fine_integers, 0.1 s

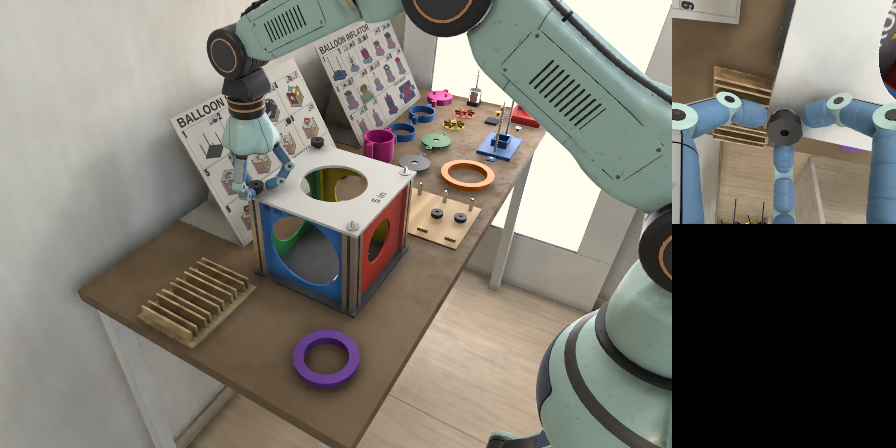R 609 -10 200, 0 0 -100, -96 27 0, 31, tips 0 -24 133, 20 12 133, -21 12 133. Base. Camera 101 562 690, 41 -68 -60, -86 -51 0
60934,-1003,19972,-18988,25008,6,3129,0,-2356,13282,2028,1196,13253,-2072,1177,13286,0,0,0

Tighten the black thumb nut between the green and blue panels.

60945,-988,19950,-20118,24143,11,3100,0,-2350,13289,2036,1205,13246,-2029,1117,13284,0,-20,-3
